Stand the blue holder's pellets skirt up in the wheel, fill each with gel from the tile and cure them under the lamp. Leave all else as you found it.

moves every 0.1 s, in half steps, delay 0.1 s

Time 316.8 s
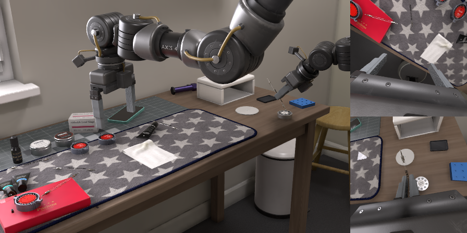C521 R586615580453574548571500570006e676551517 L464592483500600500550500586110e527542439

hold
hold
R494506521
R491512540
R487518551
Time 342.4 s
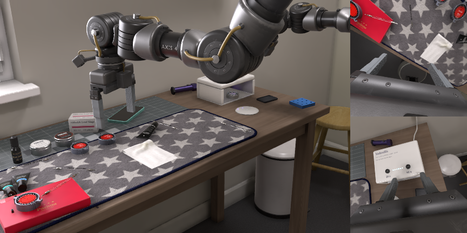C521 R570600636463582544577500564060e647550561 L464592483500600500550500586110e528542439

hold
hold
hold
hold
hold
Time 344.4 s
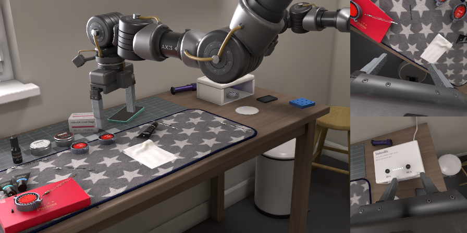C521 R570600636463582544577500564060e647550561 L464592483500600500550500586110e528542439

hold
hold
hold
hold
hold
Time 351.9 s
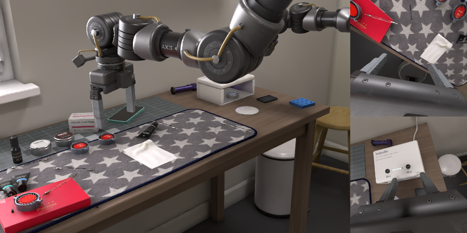C521 R570600636463582544577500564060e647550561 L464592483500600500550500586110e528542439

hold
hold
hold
hold
hold
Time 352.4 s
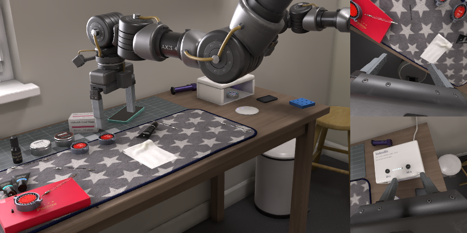C521 R570600636463582544577500564060e647550561 L464592483500600500550500586110e528542439

hold
hold
hold
hold
hold
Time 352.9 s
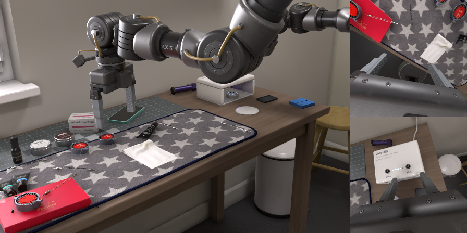C521 R570600636463582544577500564060e647550561 L464592483500600500550500586110e528542439

hold
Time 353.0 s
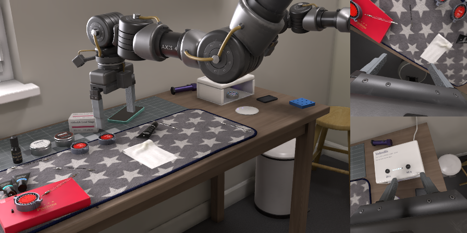C521 R570600636463582544577500564060e647550561 L464592483500600500550500586110e528542439

hold
hold
hold
hold
hold
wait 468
done
